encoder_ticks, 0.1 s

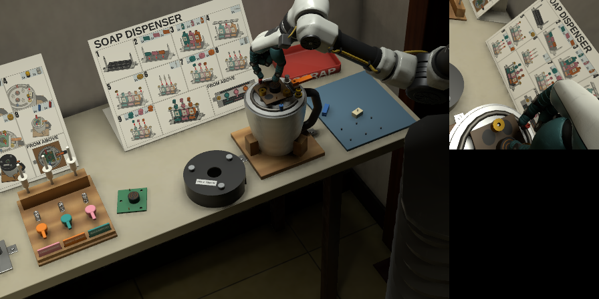R joints 11 28 116 19 -91 26, 466 -355 1028, -1 5 -100, 96 -27 -3, 11, tips 15 28 124, 16 66 126, 6 43 73, -10 40 65, -21 39 59. Torso joints 452. Base. Camera 206 1011 2150, 19 -69 -70, -98 -20 -7
2177,2369,3372,2260,1008,2345,11,15,28,124,16,66,126,6,43,73,-10,40,65,-21,39,59,452,0,0,2048

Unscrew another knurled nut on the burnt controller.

2188,2317,3361,2113,954,2436,12,15,28,125,16,66,126,6,43,74,-10,40,65,-21,39,59,452,0,0,2048
